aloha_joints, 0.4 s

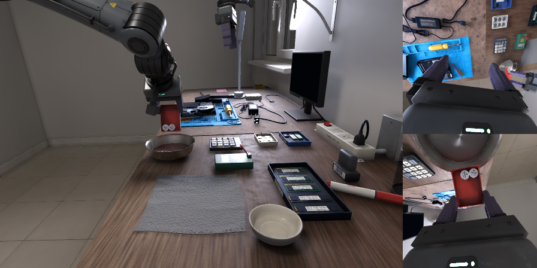R joints -20 44 -6 94 -70 -1 -11, 242 -265 138, 0 71 -71, -100 0 0, 59. L joints 96 11 -117 97 -55 -1 -21, 454 -4 318, 7 -13 -99, -29 -95 10, 94. Torso joints 611. Camera 361 -961 296, -4 94 -33, 100 2 -5
[1.683, 0.189, -2.049, 1.700, -0.967, -0.011, -0.359, 1.00, -0.351, 0.772, -0.096, 1.645, -1.229, -0.009, -0.184, 0.63, 0.611]

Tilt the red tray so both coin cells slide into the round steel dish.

[1.683, 0.189, -2.049, 1.699, -0.968, -0.010, -0.359, 1.00, -0.159, 0.834, -0.327, 1.289, -1.276, 0.435, -0.401, 0.56, 0.611]
